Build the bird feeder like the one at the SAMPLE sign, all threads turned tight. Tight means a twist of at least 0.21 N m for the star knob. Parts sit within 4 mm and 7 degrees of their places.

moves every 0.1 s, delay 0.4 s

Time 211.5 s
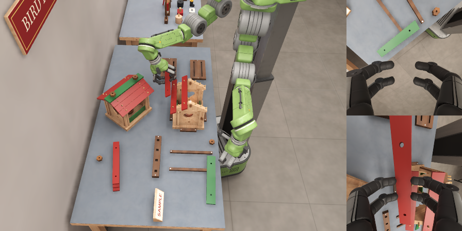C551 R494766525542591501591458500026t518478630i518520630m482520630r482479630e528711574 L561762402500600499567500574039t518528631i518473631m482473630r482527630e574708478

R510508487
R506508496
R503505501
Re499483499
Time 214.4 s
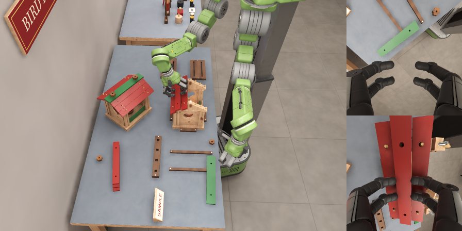C551 R506767504536593499593464496026t518478630i518520630m482520630r482479630e531716565 L561762402500600500567500574039t518528631i518473631m482473630r482527630e574708478

R500499502
hold
hold
hold
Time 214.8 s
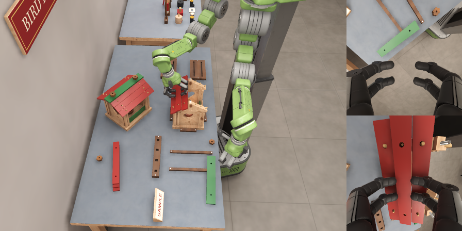C551 R507768503536593498593464496026t518478630i518520630m482520630r482479630e532717565 L561762402500600499567500574039t518528631i518473631m482473630r482527630e574708478

hold
Ri500494498m500493497r500509496
Rt500501499i500497499m500497499r500504498
Rt500499500i500501500m500501500r500499500
hold
Rt500498500i500502500m500502500r500498500
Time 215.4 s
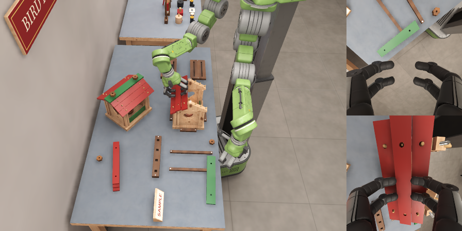C551 R507768504536593498593464496026t518478630i518520630m482520630r482479630e532717565 L561762402500600500567500574039t518528631i518473631m482473630r482527630e574708478

Rt500497500i500503500m500503500r500497500
Rt500496500i500504500m500504500r500496500
Rm500504500
Ri500503500m500504500
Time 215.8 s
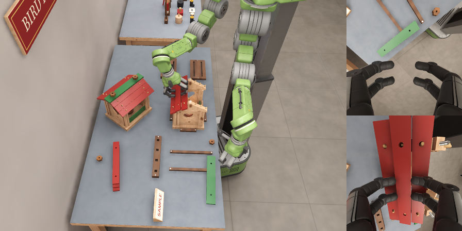C551 R507768504536593498593464496027t518477630i518521630m482521630r482478630e532717565 L561762402500600500567500574039t518528631i518473631m482473630r482527630e574708478

hold
R499495501
R497490503i500502501m500502501
R492484508500501500500
R487482514500503501500m500500501
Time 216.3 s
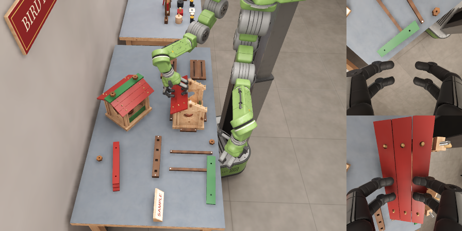C551 R507768504536593498593464496035t518473630i518524630m482525630r482474630e532717565 L561762402500600500567500574039t518528631i518473631m482473630r482527630e574708478

R481484525500505502500t500501501
R475488536500508503500m500499500
R470493544501510505500
R466498548502512506500
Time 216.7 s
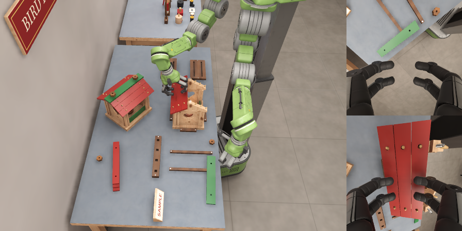C551 R505764505536593498593464495037t518473630i518526630m482527631r482474630e531714566 L561762402500600500567500574039t518528631i518473631m482473630r482527630e574708478

R465501550502514506500
R465502550502516506500
R465503549503517507500
R465504549504517507500
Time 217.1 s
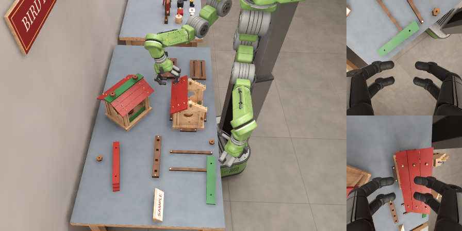C551 R494759519530595494594469484036t518474631i518526631m482527631r482474630e531712574 L561762402500600500567500574039t518528631i518473631m482473630r482527630e574708478

R466503550504517507500
R465503550505516507500
R464503550505516506500
R464503550505516506500
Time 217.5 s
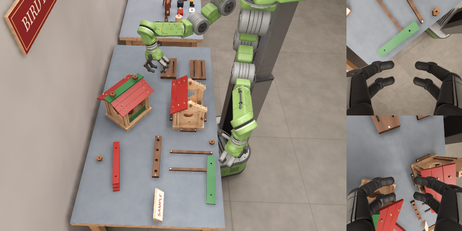C551 R478759540520598491590478462036t518474631i518526631m482526631r482474630e532714582 L561762402500600500567500574039t518528631i518473631m482473630r482527630e574708478

R464503549505515506500
R465503548505513505500
R469502543504510504500
R475502536503508503500
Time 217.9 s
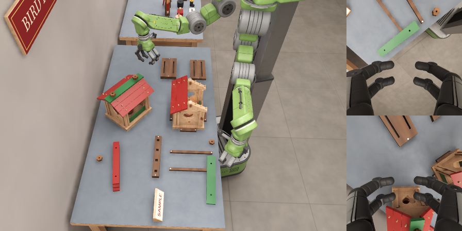C551 R463761562509599493579488440036t518474631i518526631m482526631r482474630e529716587 L561762402500600500567500574039t518528631i518473631m482473630r482527630e574708478

R483501525502505502500
R490500515501503502500
R496499507
hold
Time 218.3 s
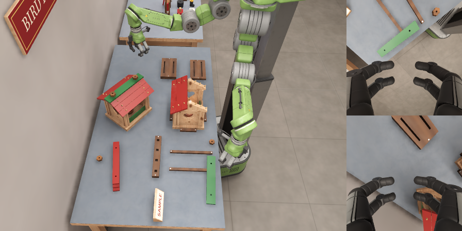C551 R448762582502600498566497425036t518474631i518526631m482526631r482474630e521717591 L561762402500600500567500574039t518528631i518473631m482473630r482527630e574708478

hold
R501500500
hold
hold
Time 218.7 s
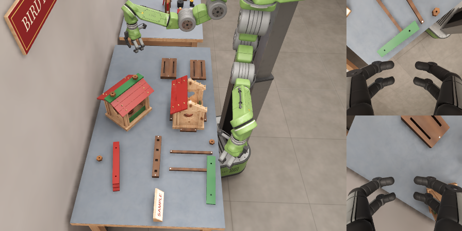C551 R443763589500600499562499422036t518474631i518526631m482526631r482474630e518716593 L561762403500600499567500574039t518528631i518473631m482473630r482527630e574708478

B499502498
B498506492
B495513482
B492520473
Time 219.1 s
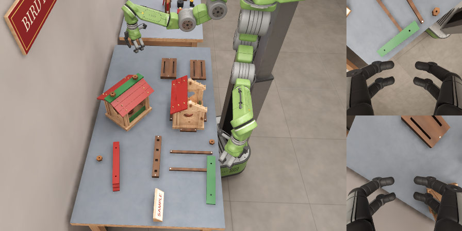C551 R443763589500600500562500422036t518474631i518526631m482526631r482474630e518717593 L561762402500600499567500574039t518528631i518473631m482473630r482527630e574708478

B490527464
B488533456
B486539448
B484544441
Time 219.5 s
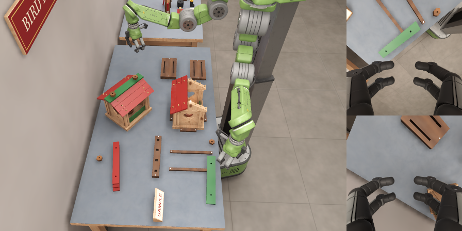C551 R445763591500600499560499420036t518474631i518526631m482526631r482474630e521717593 L558761402500600499569501572039t518528631i518473631m482473630r482527630e574708476

B483548435
B482552430
B482555426
B481558423
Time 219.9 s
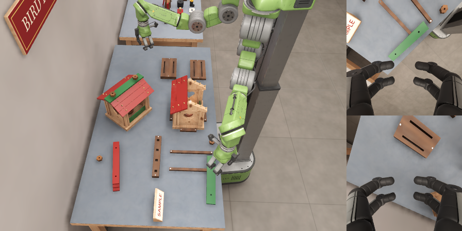C551 R460763596500600499549499413036t518474631i518526631m482526631r482474630e535717588 L548761393500600499578501563039t518528631i518473631m482473630r482527630e572708466

B480560421
B480561419
B480561419
B480560420
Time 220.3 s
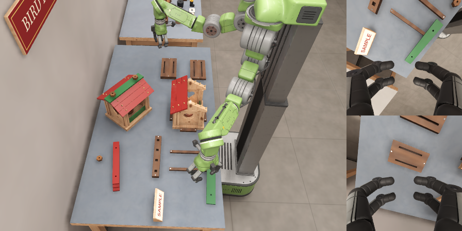C551 R484763601500600499530499405036t518474631i518526631m482526631r482474630e555717578 L527761384500600499589501545039t518528631i518473631m482473630r482527630e566708450

B481558423
B482555426
B482552430
B483547436
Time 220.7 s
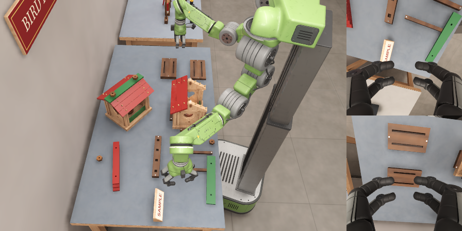C551 R512763600500600500506500400036t518474631i518526631m482526631r482474630e576717560 L501761379500600500598500522039t518528631i518473631m482473630r482527630e555708433

B485543443
B487538449
B488532457
B490526465
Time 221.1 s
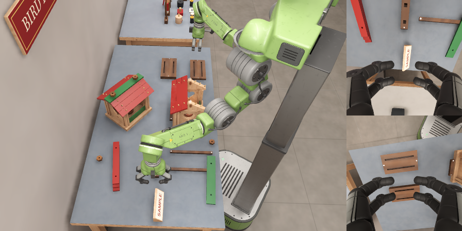C551 R538763592500600500483500401036t518474631i518526631m482526631r482474630e591717539 L477762380500600500600500499039t518528631i518473631m482473630r482527630e542708421

B493519474
B495512483
B498505492
hold
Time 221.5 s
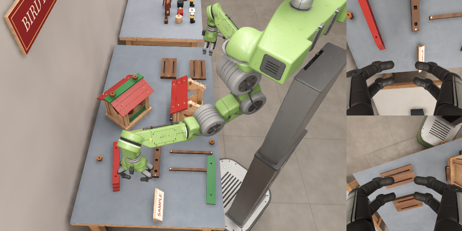C551 R554763584500600500468500405036t518474631i518526631m482526631r482474630e598717523 L460762384500600500599500483039t518528631i518473631m482473630r482527630e531708414

hold
hold
hold
hold
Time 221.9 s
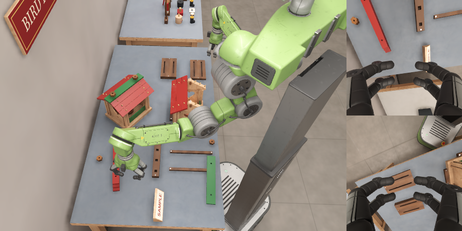C551 R559763581500600500462500407036t518474631i518526631m482526631r482474630e600717518 L454762386500600500597500478039t518528631i518473631m482473630r482527630e527708412

L498503502
L495507508500499500500
L489513517500496500500
L483520525500494500500
